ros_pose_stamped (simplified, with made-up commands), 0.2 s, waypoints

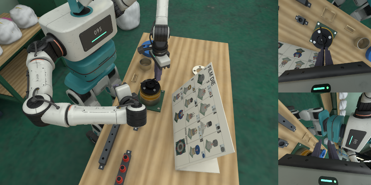R 369 -151 232, -75 43 -50, -44 25 86, 26. L 445 69 162, 1 0 -100, -83 55 0, 5. Base. Camera 734 -472 824, -37 49 -79, 82 58 -3
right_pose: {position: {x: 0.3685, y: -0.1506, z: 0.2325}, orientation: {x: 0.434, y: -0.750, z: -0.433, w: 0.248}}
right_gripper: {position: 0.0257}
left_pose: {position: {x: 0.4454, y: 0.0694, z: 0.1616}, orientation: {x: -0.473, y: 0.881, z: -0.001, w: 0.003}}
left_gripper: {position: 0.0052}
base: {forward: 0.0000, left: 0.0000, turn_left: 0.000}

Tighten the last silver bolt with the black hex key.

right_pose: {position: {x: 0.3688, y: -0.1507, z: 0.2324}, orientation: {x: 0.434, y: -0.750, z: -0.433, w: 0.248}}
left_pose: {position: {x: 0.4467, y: 0.0675, z: 0.1606}, orientation: {x: -0.237, y: 0.971, z: 0.000, w: -0.001}}
left_gripper: {position: 0.0000}
base: {forward: 0.0000, left: 0.0001, turn_left: 0.000}
